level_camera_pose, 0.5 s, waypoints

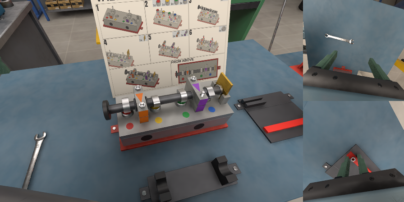R 458 354 223, 0 100 1, -29 1 -96, 24. L -303 193 192, -1 100 -1, -22 1 98, 96. Base. Head 8 51. Camera 1231, 0 78 63, 100 0 0
R614588306500600501471501404024 L424548298499600499478501598096 B500500500 E500500

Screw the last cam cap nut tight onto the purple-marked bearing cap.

R614587306500600501472501404000
